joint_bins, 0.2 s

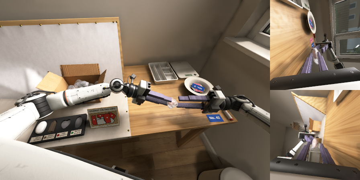R joints 55 42 -74 59 -21 82 -19, 485 -122 118, -16 98 -10, 2 -10 -99, 44. L joints 48 38 -68 98 -67 31 30, 471 -59 121, 15 -94 -31, 6 -31 95, 21. Torso joints 304. Base. Head 15 48. Camera 146 20 530, 65 17 -74, 26 -97 0

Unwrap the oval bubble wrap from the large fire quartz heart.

131 127 120 134 133 120 127 80 128 128 128 128 128 128 128 23 128 128 128 128 128 128
